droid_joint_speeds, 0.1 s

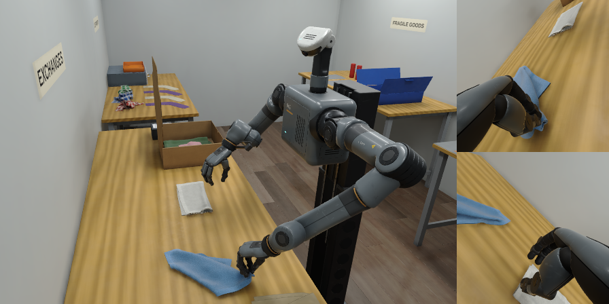R joints 18 39 -52 139 8 -92 58, 423 -50 182, 0 2 -100, 98 21 1, 36, tips 17 21 123, 26 73 125, 6 73 125, -15 73 121. L joints -2 99 -50 125 43 -1 21, 397 325 54, 6 -5 -100, -75 66 -8, 0, tips 17 -39 123, 23 -47 124, 6 -52 125, -13 -47 121. Torso joints 717. Base. Camera 690 1153 860, -23 -88 -41, -97 25 1

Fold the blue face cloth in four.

[0.19, -0.27, -0.25, -0.26, -0.09, 0.01, 0.01, 0.62, 0.000, 0.000, 0.000, 0.000, 0.000, 0.000, 0.000, 0.000, 0.000, 0.000, 0.000, 0.000, 0.17, 0.41, -0.17, 0.15, 0.11, 0.23, 0.10, 1.00, 0.000, 0.000, 0.000, 0.000, 0.000, 0.000, 0.000, 0.000, 0.000, 0.000, 0.000, 0.000, 0.000, 0.000, 0.000, 0.00]
